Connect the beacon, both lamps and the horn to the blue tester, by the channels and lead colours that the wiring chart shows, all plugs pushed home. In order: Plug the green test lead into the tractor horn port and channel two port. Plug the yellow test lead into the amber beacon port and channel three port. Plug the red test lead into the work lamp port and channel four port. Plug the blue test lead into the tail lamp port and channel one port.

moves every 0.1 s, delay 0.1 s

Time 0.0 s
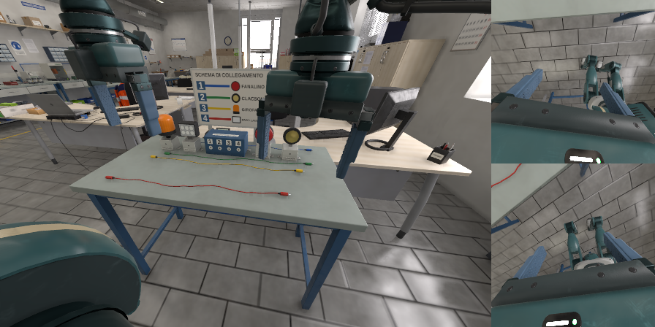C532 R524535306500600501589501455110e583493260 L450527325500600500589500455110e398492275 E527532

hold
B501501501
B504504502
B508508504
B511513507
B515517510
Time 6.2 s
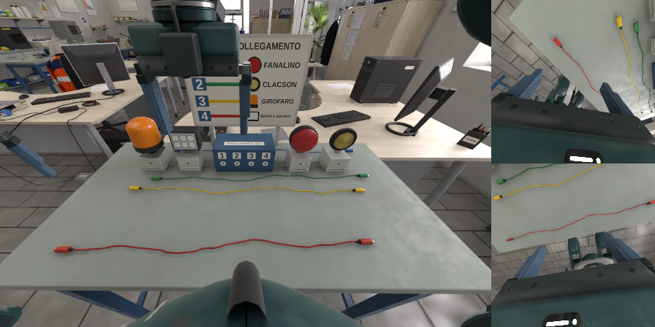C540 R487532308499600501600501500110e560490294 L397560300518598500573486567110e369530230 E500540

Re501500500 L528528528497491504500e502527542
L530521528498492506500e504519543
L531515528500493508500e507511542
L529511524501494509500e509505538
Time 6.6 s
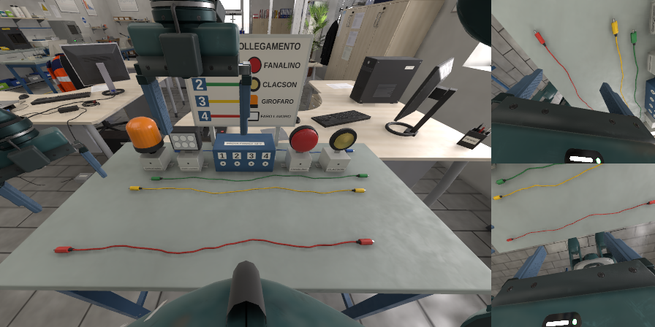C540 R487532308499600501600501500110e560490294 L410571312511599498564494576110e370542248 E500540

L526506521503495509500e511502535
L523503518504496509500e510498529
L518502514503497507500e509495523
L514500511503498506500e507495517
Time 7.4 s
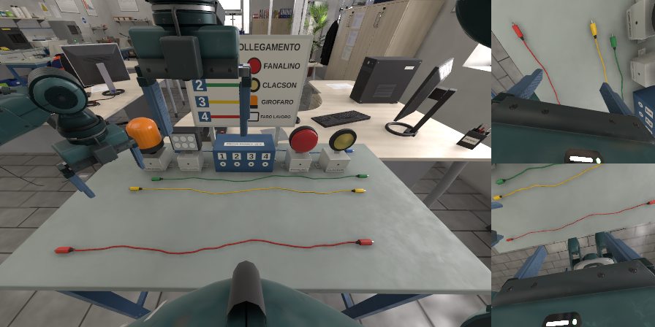C540 R487532308499600501600501500110e560490294 L423574323493600505558500582110e377542269 E500540

hold
hold
R507503503501502500460 L500501501500499501460
R516507507502506499460 L499502504501498502460
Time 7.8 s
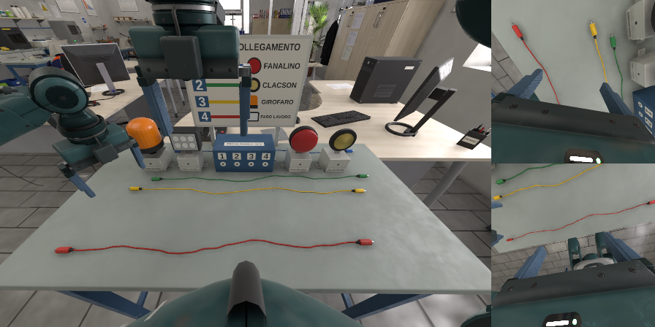C540 R488533309499600501600501499109e561490294 L424574323492600505557500582104e377542270 E500540

R528512512503510498460 L499503508501497503460
R538516516504513497460 L499504510501497504460
R545519518505515497461 L499505511502496505460
R547520519505516497500e536505494 L499505512503496505467
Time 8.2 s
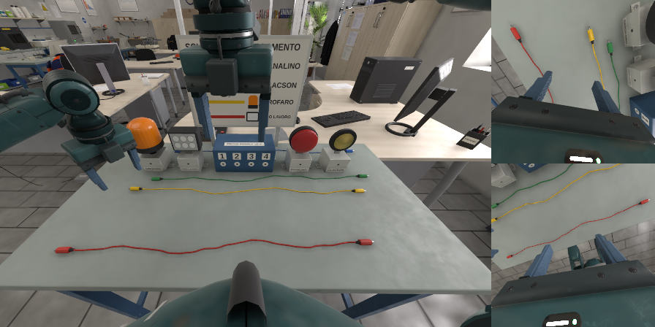C540 R503539315503600507598498480073e574492294 L423576327486599507553502585068e379542273 E500540

R547520519505517497500e534505492 L499506512502496505500e505498509
R547520520505517497500e533506492 L498506512502495505500e505495509
R547521519505516497500e531508493 L498506513503495505500e505496508
R547523519505516497500e530510493 L499507512502496505500e506498509
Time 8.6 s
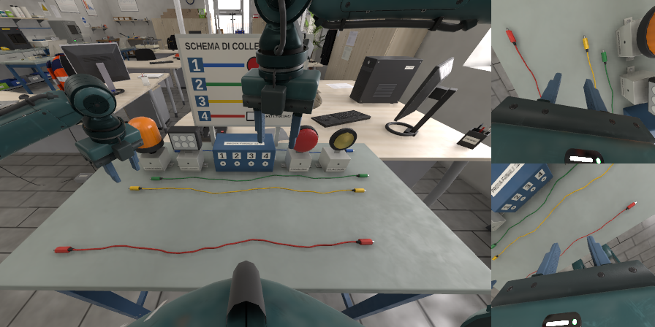C540 R521547323509599512591497459052e585493291 L422578332480598509548502588044e381541276 E500540

R546523519505516497500e527510493 L498507512502496505500e506499509
R546522519505516497500e525510492 L498508513502496505500
R546522518505516497500 L498509512502495505500
R547523518505516496500 L499509512502496505500
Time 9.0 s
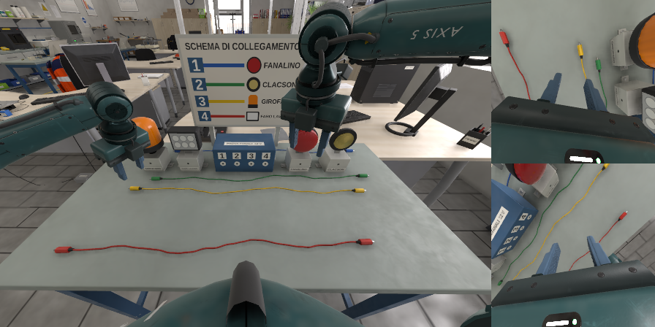C540 R541557331516597516579497438052e598498288 L422581338472595510542503591044e383541280 E500540

R547524519505516496500 L499509512503496505500
R546524518505516497500 L499509512503496505500
R545524518505516497500e516512494 L498509512502495505500
R546524518505516497500e514511494 L498510512502496505500
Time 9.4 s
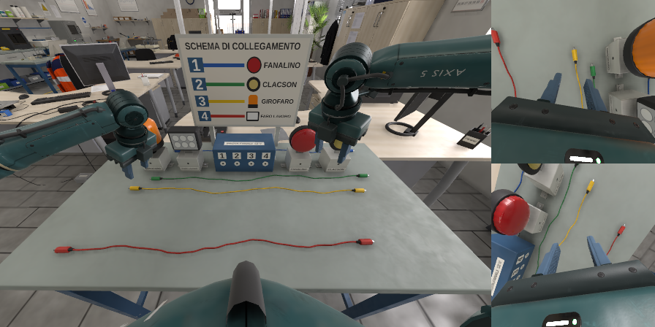C540 R561567339525595518561499421052e607504285 L421585343464593511535503593044e387542284 E500540

R545524518505515497500 L499511511502496505500
R545525518505515497500 L499511511502496505500
R545525518505516497500 L499510512502496505500
R545525517506516497500e511522500 L498511512503496504500
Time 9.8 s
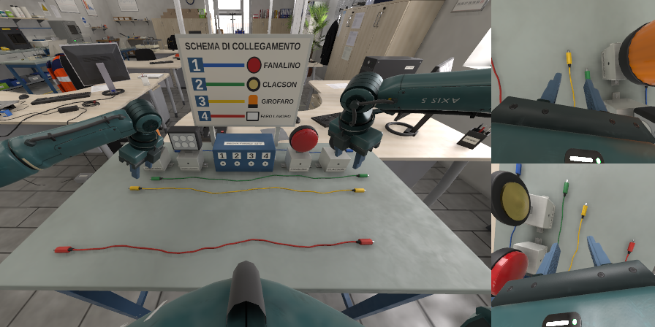C540 R581578347533593518541503409052e613510283 L420590348457589511529503596044e391544288 E500540

R545526517506515497500e510523501 L498512511503496504500
R545527517505515497500e508524502 L499512511502496505500
R543526517505515497500e505522503 L499512511502496505500
R541525515505514497500e502518504 L499512510502496505500
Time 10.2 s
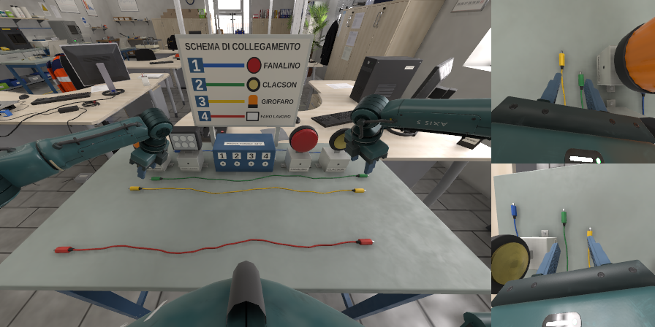C540 R601589355541590516519509402052e617519284 L420595353450586511523501597044e395546292 E500540

R534520513504512497500e499514505 L499509508502497504500
R525514510503509498500 L499507506501498503500
R514508506502505499500 L499504504
R505503503 L500502502
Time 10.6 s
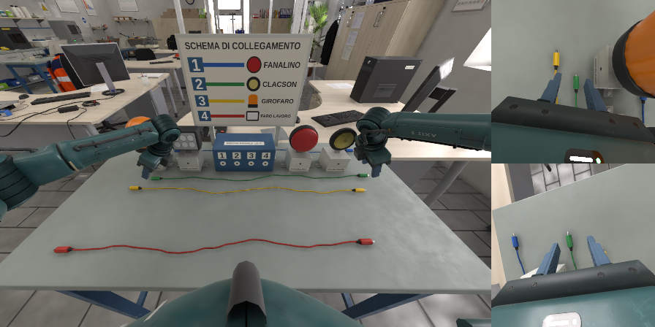C540 R614597360546588513503513401052e617526286 L419599356445583510518500598044e399548295 E500540

R501501501
hold
hold
hold
R500502501499497500492 L500502500500497500508
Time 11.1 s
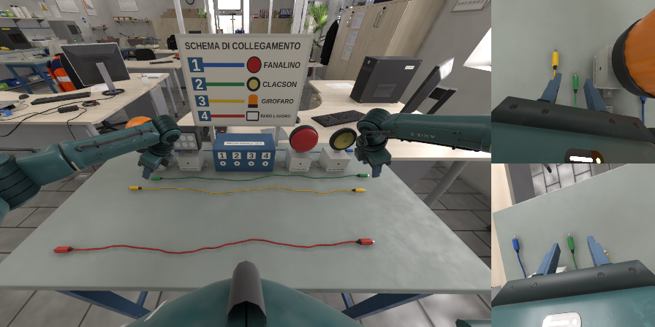C540 R615598360547587513503514401052e617527286 L419599356445583510519500598044e399548295 E500540

R501505502498493500500 L500504500501493500500
R502509504497489499500 L501507499500490500500
R502512505496487499500 L501510499500488500500
R502516504496489500500 L500514500500490500500
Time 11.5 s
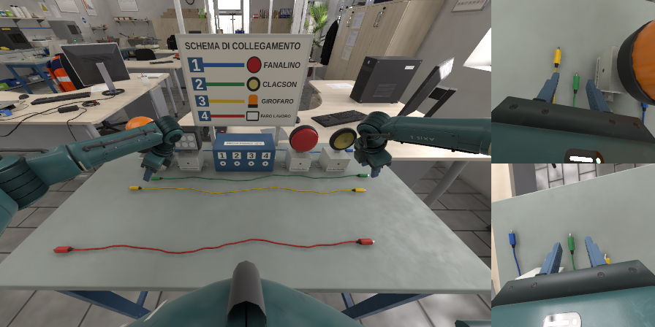C540 R616601361546588516515510402044e617527286 L420601356444583504507500600052e401550296 E500540

R501518503498493500500 L500518500500494500500e506505503
R500518501499496500500 L500518499
R500515500 L500515500
R500511500 L500511500
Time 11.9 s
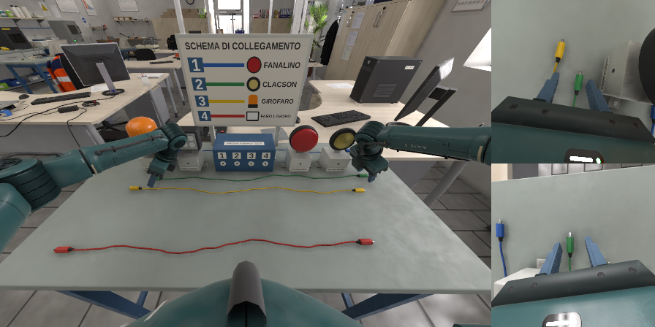C540 R616608362544588517524507403044e616530287 L420608356444583500499500600052e404552298 E500540

R500507500 L500507500
hold
hold
R499504500500500500460 L500506500501500500460
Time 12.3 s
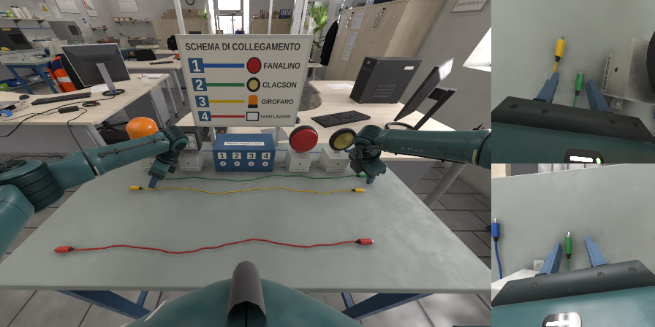C540 R616610363544588517524507403044e616532288 L420610357444583499499500600052e404553298 E500540

R499504500500500500460 L500506500501500500460
R499504501500500501460 L500506501501500499460
R499504503500500501466 L500506502501500499461
hold
